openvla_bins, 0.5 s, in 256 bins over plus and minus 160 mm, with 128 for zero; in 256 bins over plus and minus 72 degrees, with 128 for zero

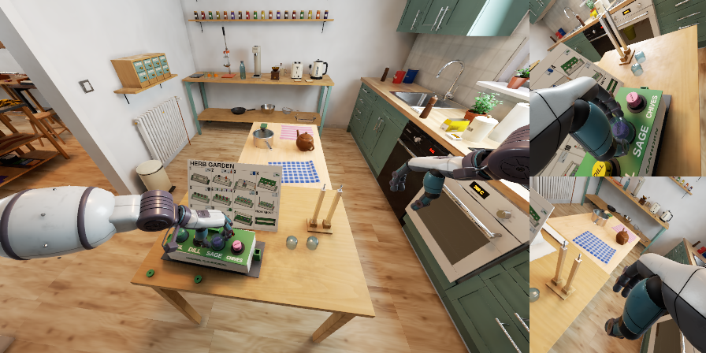R 431 56 534, 0 76 65, -8 -65 76, 56, tips 21 20 153, 34 96 155, 9 96 155. L -173 225 635, 0 76 65, -82 37 -44, 42, tips 22 -26 153, 34 -89 155, 10 -88 155. Base. Camera 714, 0 -76 -65

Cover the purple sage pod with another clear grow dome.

51 175 156 128 119 120 127 128 128 128 128 128 128 128 128 128 120 90 102 128 126 126 113 128 132 128 128 124 128 128 123 128 128 128 128
